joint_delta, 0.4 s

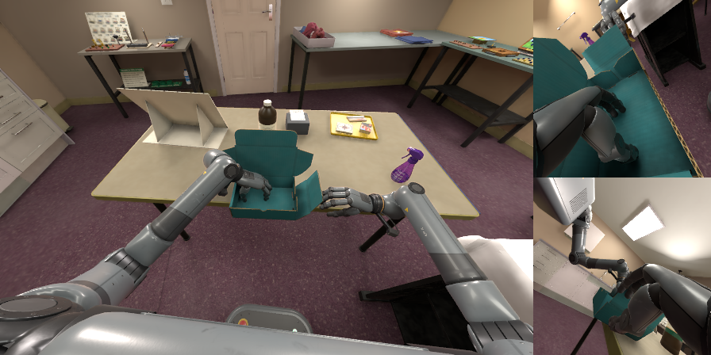R joints 8 42 -8 88 135 -83 -87, 458 -166 791, -4 83 -56, 2 56 83, 46, tips 17 16 123, 26 78 125, 6 78 125, -15 78 121. L joints 19 29 -26 107 58 -78 -34, 518 89 738, -1 -1 -100, -29 96 -1, 65, tips 17 -5 123, 27 -85 125, 6 -87 124, -16 -87 121. Torso joints 557. Base. Head 6 49. Camera 124 7 1309, 66 6 -75, 10 -100 0

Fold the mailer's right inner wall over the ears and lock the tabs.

R616496428508437486585501t500500500i500500500m500501500r500500500 L496497494482500508489498t500497500i500498500m500500501r500500500 T499 B500500500 E499500
